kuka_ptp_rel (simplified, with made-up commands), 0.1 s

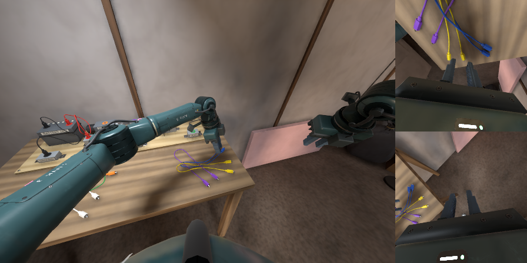R joints 83 82 -71 121 -105 86 -127, 436 -384 214, 41 -11 -91, -26 -97 0, 26. L joints 78 -1 -78 54 -92 81 -54, 528 -94 98, -9 -32 -94, 96 -29 0, 26. Torso joints 392. Base. Head 0 38. Camera 116 0 513, 79 0 -62, 0 -100 0

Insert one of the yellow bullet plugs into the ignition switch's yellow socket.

L: PTP_REL {A1 -1.63, A2 1.23, A3 0.65, A4 2.10, A5 -0.16, A6 -2.73, A7 2.84}
